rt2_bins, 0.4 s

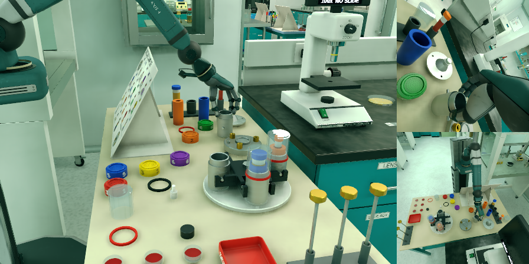R 679 -199 87, 1 -28 -96, 100 4 0, 43, tips 15 17 125, 22 74 126, 4 75 126. Base. Camera 66 -1152 485, 43 81 -39, 88 -47 0

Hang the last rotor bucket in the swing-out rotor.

0 128 127 128 149 128 101 183 128 131 128 128 126 128 128 128 128 128 128 128
